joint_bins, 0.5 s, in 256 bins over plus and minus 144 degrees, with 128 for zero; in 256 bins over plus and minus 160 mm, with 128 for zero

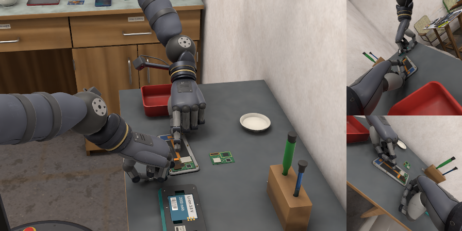R joints 20 51 -69 103 2 -39 61, 418 -196 881, 4 2 -100, 95 32 4, 0, tips 18 35 106, 19 54 108, 6 45 63, -10 43 56, -22 42 51. L joints 45 20 -93 62 -35 23 77, 466 -39 868, 5 -35 -93, -14 92 -36, 0, tips 32 -78 95, 29 -109 122, 5 -41 64, -10 -38 59, -22 -37 55. Torso joints 920. Base. Camera 509 -868 1489, -6 83 -56, 100 7 -1

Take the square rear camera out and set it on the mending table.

128 128 128 127 128 129 128 1 128 128 128 128 128 128 128 128 128 128 128 128 128 128 128 128 128 128 128 128 128 128 0 128 128 128 129 127 128 128 128 128 128 128 128 128 128 128 128 128 128 128
